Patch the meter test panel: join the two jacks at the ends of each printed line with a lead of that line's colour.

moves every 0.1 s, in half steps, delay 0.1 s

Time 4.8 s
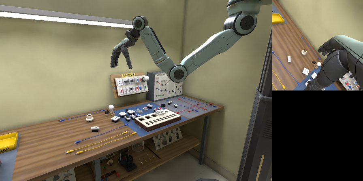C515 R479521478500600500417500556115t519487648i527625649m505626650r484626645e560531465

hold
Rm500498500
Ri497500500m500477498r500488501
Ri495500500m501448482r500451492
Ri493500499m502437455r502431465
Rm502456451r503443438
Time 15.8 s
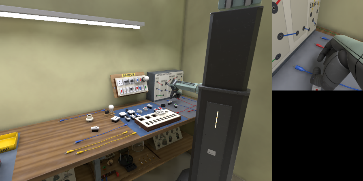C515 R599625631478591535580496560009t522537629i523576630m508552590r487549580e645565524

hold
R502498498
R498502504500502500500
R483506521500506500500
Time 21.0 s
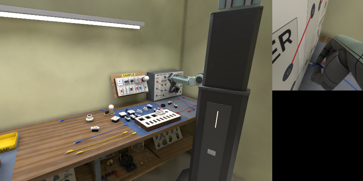C515 R603616657480592534586500550000t523542628i525567631m508553579r487551570e636556546

R496500504
R498500504
hold
hold
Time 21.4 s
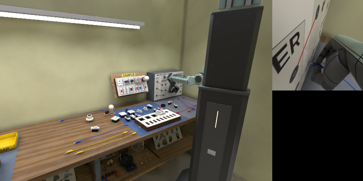C515 R603616658480592534587500550000t522542628i525567631m508553579r487551570e635555547

hold
hold
hold
R498500500506498504500t501504499i501496498r500500501
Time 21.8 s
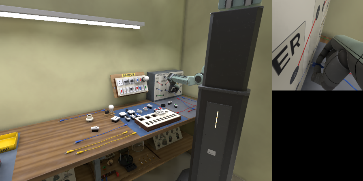C515 R603616658480592534586500550000t522542628i525567631m508553579r487551570e635555547

R498500500510496506500t502507497i502493496
R500500502508498506500t502511495i502489494m500500499r500500499
R498498504m500500498
R494496506t502513495i502487493r500501498
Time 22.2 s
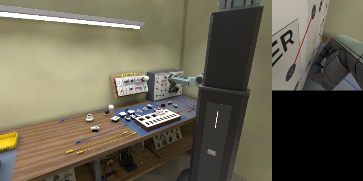C515 R602616658477589538586500552000t523542628i525567631m508553579r487551570e637556545

R492494508t502515493i503485491
R490494510502498500500t503517491i504483489m500501499
R488496511t504519489i505480486r500500499
R487494513t505521487i505478484
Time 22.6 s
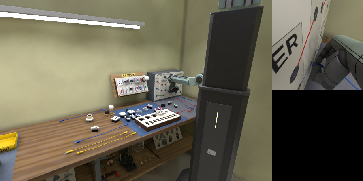C515 R601616659476589539586500552000t521543629i525567631m508554577r487552568e636556546

R485494515t505523486i505476483
R485494515i506476483
R487494513
Ri506476482
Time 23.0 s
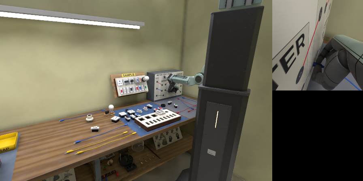C515 R600616660477589539586500552000t521543628i524567632m508554576r487552567e635554547

R488492511
hold
hold
R494496506t503512494i503487492
R500500502t500499500i500499500
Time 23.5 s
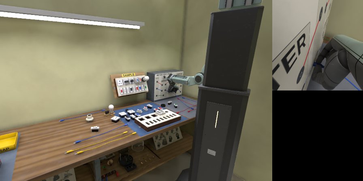C515 R600616660476589539586500552000t521544628i524567632m508554576r487552567e635555547

R500500500500500500500i499500500
R500500500i499501500
R502502496t500499500i500501500
R504498492t500501500
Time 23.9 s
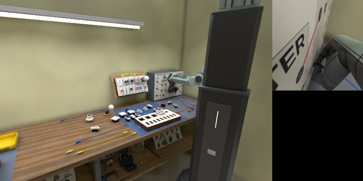C515 R600616660476589539585500552000t521542628i524569632m508554576r487552567e635555547

R513486481t500497500i499503500
R521472469500496500500t500493500i498509499m500499504r500499503
R530468457500486500500t501494500i499508499m500498508r500499506
R536468446498478500500t501497500i500504499m500498509r500499506
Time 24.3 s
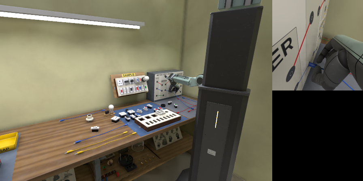C515 R603613657476589539585500553005t521539628i524573632m508554577r487551568e638558542

R538470444498472498500m500500507r500499507
R534482448500460498500m500500505r500499506
R530494453498450498500i500499500r500498505
R526500459498448496500m500500502
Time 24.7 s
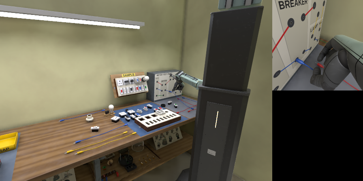C515 R610607644469590532571500571009t522536628i524577631m508552587r487550577e650565527

R521502467500450496500
R519506469500450498500
R517506471500452498500
R517506471500454498500
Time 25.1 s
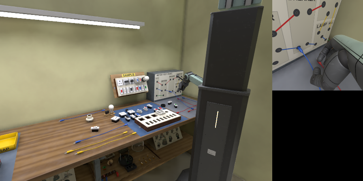C515 R614607636462591517539499592009t522536628i524576631m508552589r487548580e658567516

R517508471502452498500
R515508473502452498500
R515508473500452496500
R515508471500448496500
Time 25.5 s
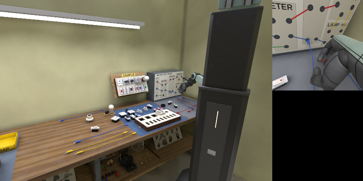C515 R618609628460592501499498600009t522536628i524576631m508552589r487548580e661568513

R515508469502446498500
R516510465502442498500
R518512463502438496500
R518510463502436496500
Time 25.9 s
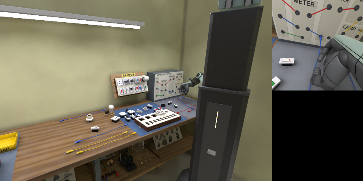C515 R621611621464593489463497593009t522536628i524576631m508552589r487548580e661567515

R516510461502436496500
R516510461502436496500
R516512459500436498500
R516512459500436498500
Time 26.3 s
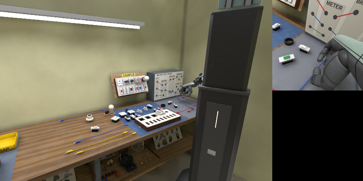C515 R626613611477594475421496561009t522536628i524576631m508552589r487548580e663566526

R516514459502436498500
R516518457502436498500
R516522455502436498500
R514530455502444498500
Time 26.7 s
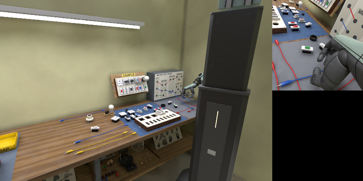C515 R630617601491595470402496517009t522536628i524576631m508552589r487548580e663564533

R514542457502456498500
R509536470500472498500
R503516486500488500500
hold
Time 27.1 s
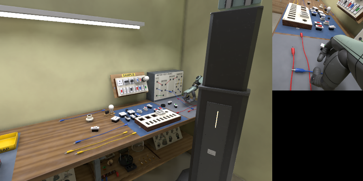C515 R632624594499595470401496489009t522536628i524576631m508552589r487548580e662564534

hold
R502502498498498498500
R509512482490486496500
R516524465482478495500
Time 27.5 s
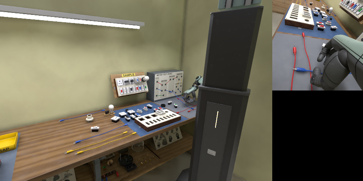C515 R633624593500595470401496487009t522536628i524576631m508552589r487548580e662564534

R518540463484480495500
R515550469488484497500
R509546480
R504534492
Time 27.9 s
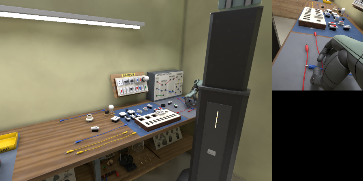C515 R636632586508591460404496473009t522536628i524576631m508552589r487548580e662562538

R500518496
R500506500
hold
Rt500501501i500498500
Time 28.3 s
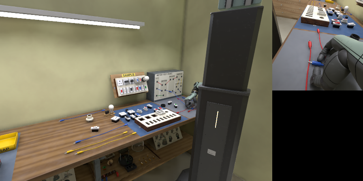C515 R637637585508591459404497473009t523536628i524576631m508552589r487548580e662562539

Rt500504501i501495500
Ri501495500
Ri500495500
Rt499502500i500495500
Ri500495500
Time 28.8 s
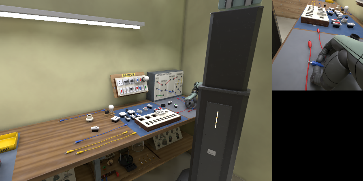C515 R637637585509591459404497473003t523540629i524571631m508552589r487548580e662562539

Rt499503500i500499500
Rt499501499i500498498
R500502498t500503498i501496497m500500497r500501497
Rt500506497i501493496m500500496r500500496
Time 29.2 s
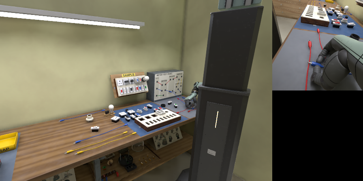C515 R637637585508591459404497473001t523541629i524568631m508552589r487548580e662562539

Rm500500496
Rt500507498i501494498m500500496r500500497
Rm500500496r500500497
Rm500500496r500500497
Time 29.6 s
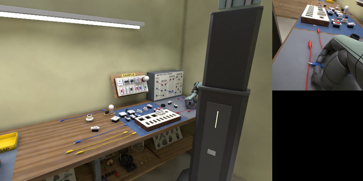C515 R637637584508591459404497473000t523541628i525566630m508553584r487548575e662562539

Rt501507497i501494497m500500496r500501497
R498498502m500500496r500501497
R492480510500514500500
R487460521500532500500t501506498i501495498m500501497r500501497
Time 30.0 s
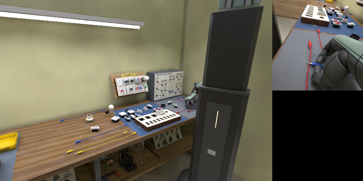C515 R637637585508591459404497473000t523541628i525566630m508553579r487549571e662562539

R481458529500548500500t501504499i501497499
R477464533500558498500t501504498
R474472535500564498500t501505498i501495498r499502499
R472478537502564500500t501506497
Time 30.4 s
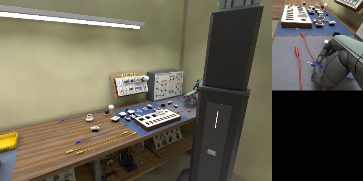C515 R632628590496591459400498506000t523541629i525566631m508554576r487550568e663564533

R472480537502564500500t501507497i501494497
R474480535500564500500
R473482533500564500500t501508497i501493497
R471482533502564500500
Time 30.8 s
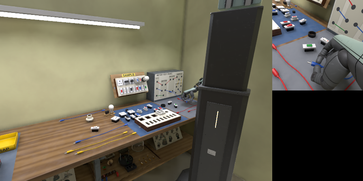C515 R626623599478591465414499552000t523542628i525566631m508554576r486552568e663567522

R469482533502564500500
R469482533502564500500
R471484531502560500500
R473486529502556498500
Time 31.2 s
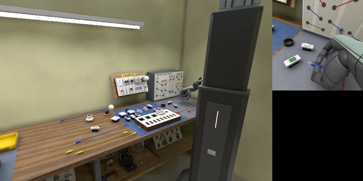C515 R619619607465591479448499586000t523542629i525566631m508554576r486552568e662568510

R475486527500552498500
R477486525502548500500
R477488523502544500500
R477490521500544500500
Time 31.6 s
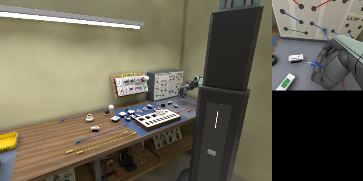C515 R613616614460591494485500599000t523542629i525566631m508554576r486552568e662568504

R479488523500544500500
R479486523502542498500
R477486523500542498500
R475488523500544500500
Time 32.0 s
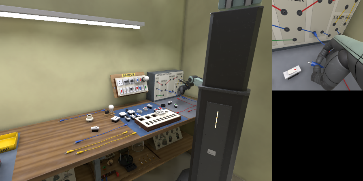C515 R609613620461592508518499598000t523542629i525566631m508554576r486552568e662568505

R473488527500546500500
R469488531500550500500
R466486538500554500500
R462488544500554500500
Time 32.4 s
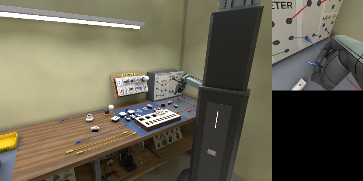C515 R603611626466592521551500586000t523542629i525566631m508554576r486552568e656567514

R456492550498552500500
R456496554498546500500
R460500550500530500500
R470504539500514498500
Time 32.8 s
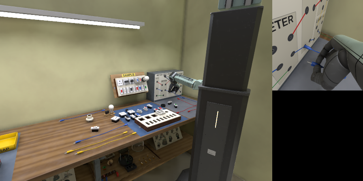C515 R595609638476592532580500560000t523542629i525566631m508554576r486552568e640562531

R487502521498506500500
R498500504
R502500498500500500500t501506497i500494497
Rt501504498i500496498
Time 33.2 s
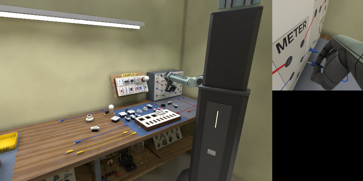C515 R591610643479592533584500554000t523542629i525566631m508554576r486552568e634558538

Rm500500501r500499501
Rm500500502
Rr501499501
R500500502t500504498r501500501
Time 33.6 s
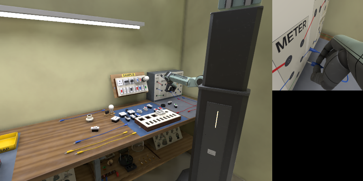C515 R591610643479592533584500554000t524542629i525566631m508554577r486551568e634558538

R496498506500504500500
R490498510498508498500
R489498515498506498500
R491498514
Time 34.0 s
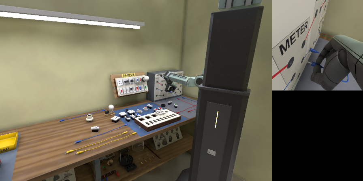C515 R590610644480592533586500552000t524542629i525566631m508554578r487551569e632557540

R494498510500502500500
R496498506
R496500506
R494500506
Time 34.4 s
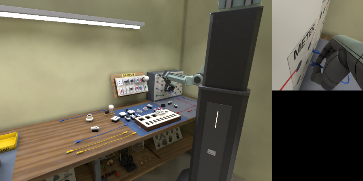C515 R588609647481592533586500550000t524542629i525566631m508554578r487551569e630555543

hold
hold
hold
R500498500506498506500t501505498m500500501r500499501
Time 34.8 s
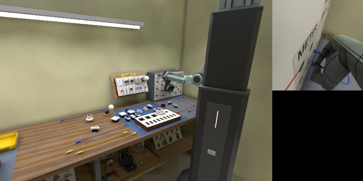C515 R588609647481592533586500550000t523542629i525566631m508554578r487551569e629554544

R500498502512496507500t501509496i501492496
R500500502510496506500t501512494i502489494r499500500
R498500504m500500499r499501498
R496498506502500502500t502513494m500500498
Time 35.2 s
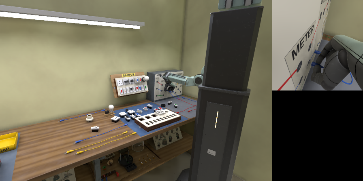C515 R587609648477589538585500552000t523542629i525566631m508554579r487550570e632556541

R492496508t502514493i502487493
R490494508t503516491i503485491
R490494510t503518490i504482489m500500499r500500499
R489496513t504521488i505480487
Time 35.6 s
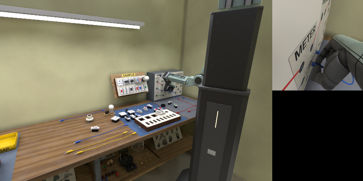C515 R587609649476589539585500552000t523543629i524566632m508554577r486551568e631556541

R487496515t504523487i505478485
R487496513t505525485i506476483
R487496513
R489494513
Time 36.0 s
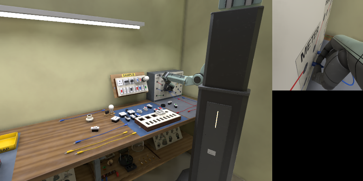C515 R586609650477589539586500552000t522543629i524567632m508554576r486551567e629555543

Rt504524485i506475482
hold
hold
R494498506t502513493i503486492
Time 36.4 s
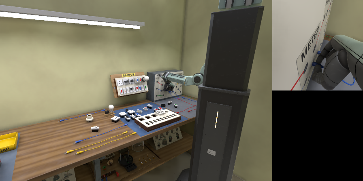C515 R586609650477589539586500552000t521543629i524567632m508554576r486551567e630555543

R500500502t501500500i500499500
R500500500t500499500i500501500
hold
R502502496t500499500i500501500
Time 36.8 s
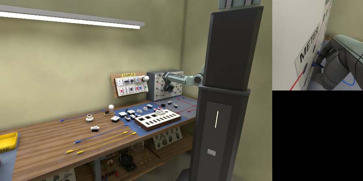C515 R586609650476589539585500552000t522542629i524568632m508554576r486551567e630555542

R506500492t500500499i500499500
R513488481t500496500i499503500
R525472469t500493500i499509498m500499504r500499504
R548462454500502498500m500500507r500499506
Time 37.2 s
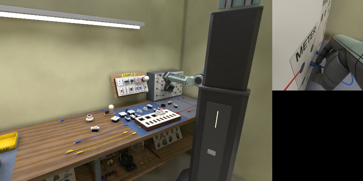C515 R587608648476589539585500552001t522541628i524569633m508554576r486551567e632556540

R572462445500504498500t501497500i500505499m500500507r500499506
R594476448502506498500t501501500i500501500m500500507r500499506
R610494457502508496500t501500500m500499506r501499506
R621510467500510494500m500499505r501499505
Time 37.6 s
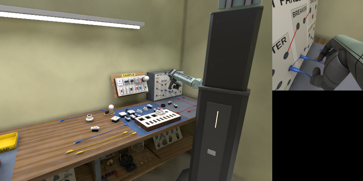C515 R605600636479589540587498549010t522536629i524577631m508553586r486549576e646565526

R621518473502512494500t500499500
R621522477502512494500
R623524477502512494500
R623524477502512494500
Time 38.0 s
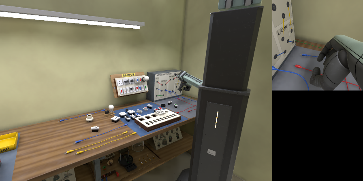C515 R632604630485589542590495542010t523535629i524577631m508552589r487549580e657568513

R621524477502512492500
R621524479502512492500
R621522479502512494500
R621524479502512494500
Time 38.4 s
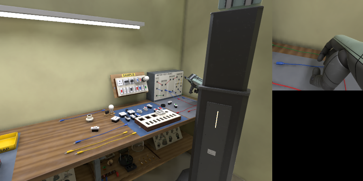C515 R655609625492590544593491536010t523535629i524577631m508552589r487549580e662568505

R621526479502512492500
R619530479502512492500
R615536483502512492500
R592544492500510494500
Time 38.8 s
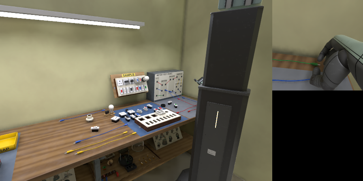C515 R682614620499590545595487528010t523535629i524577631m508552589r487549580e663568497

R562550503500508496500
R532536507
R510514504
R500502500500502498500
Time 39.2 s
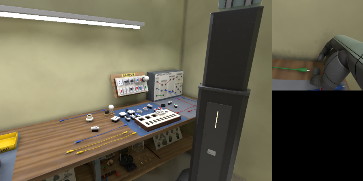C515 R697624619503590544596485523010t523535629i524577631m508552589r487549580e662568498

hold
R500500502
R497510520
R492522538500502498500
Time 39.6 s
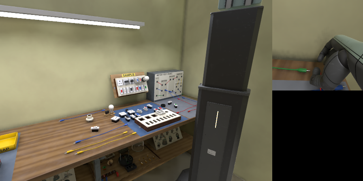C515 R697624619504590544596485523010t523535629i524577631m508552589r487549580e662568498

R490536542500504498500
R490550536
R493548522
R496536510
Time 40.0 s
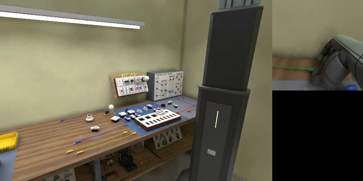C515 R695632628506590544596484521010t523535629i524577631m508552589r487549580e662568508

R500520502
hold
Rt499499501
R500506500t498500501i500499500
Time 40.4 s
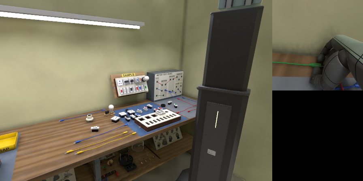C515 R695636629505589545596484521009t524536628i524577631m508552589r487549580e662568511

Rt499503501i501495500
Rt499504501
Ri500495500
Ri500495500
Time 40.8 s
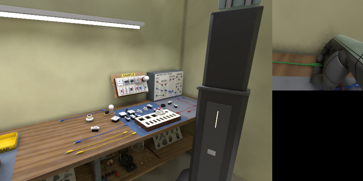C515 R695636629505589544596484521005t523538628i524573631m508552589r487549580e662568511

Ri500495500
Rt499501501i501495500
Rt499499500i500499499
Rt499502499i500497498m500500499r500500499
